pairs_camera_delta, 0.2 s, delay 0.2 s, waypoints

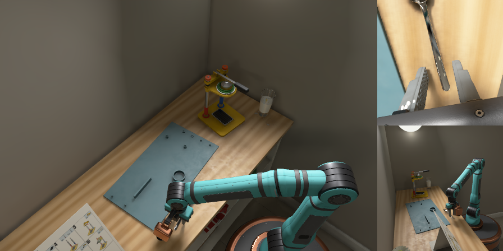R -39 404 1378, 0 64 77, 88 37 -31, 34. Base. Camera 1347, 0 -64 -77

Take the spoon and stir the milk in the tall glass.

position x=+0 y=+8 z=+10 rotation rx=+0.3 ry=+0.2 rz=+0.3 | base forward=+0 left=+0 turn_left=+0.0
